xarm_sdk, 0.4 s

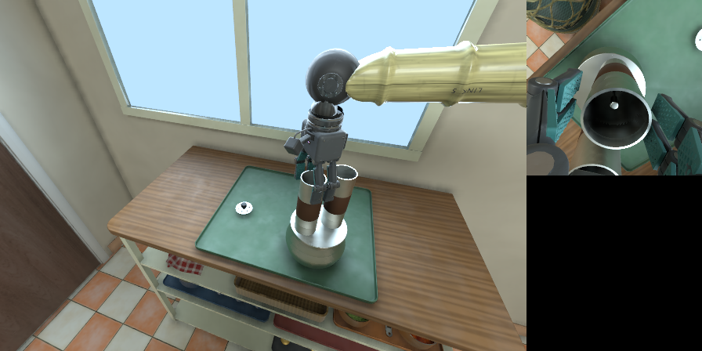R 541 -39 265, 0 0 -100, 91 42 0, 76. Base. Camera 135 13 602, 77 12 -62, 16 -99 0
arm.set_servo_cartesian([541.5, -38.8, 265.3, 179.7, 0.1, 115.1])
arm.set_gripper_position(574)
base.move(0.0, 0.0, 0.0)

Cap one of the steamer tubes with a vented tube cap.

arm.set_servo_cartesian([543.4, -35.5, 300.4, 179.7, 0.1, 115.1])
base.move(0.1, 0.0, 0.0)
